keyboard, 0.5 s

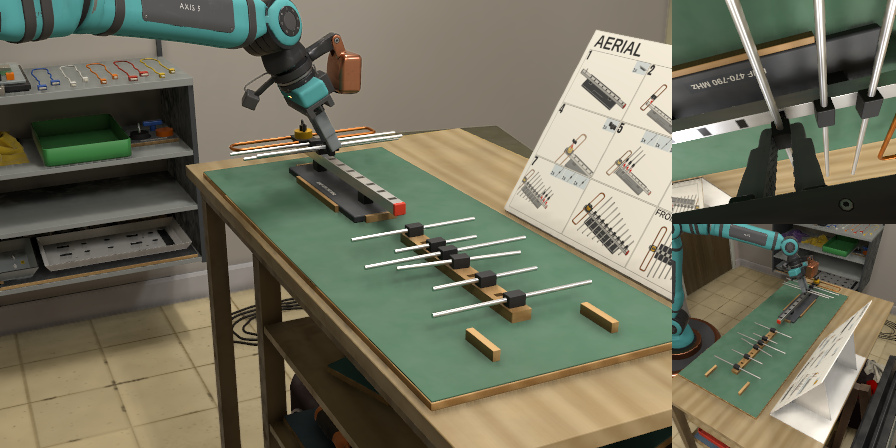R -20 411 1513, 41 90 17, -38 0 92, 14. Base. Camera 502, -1 35 94, 100 3 0

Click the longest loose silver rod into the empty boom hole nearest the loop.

> f19 x14
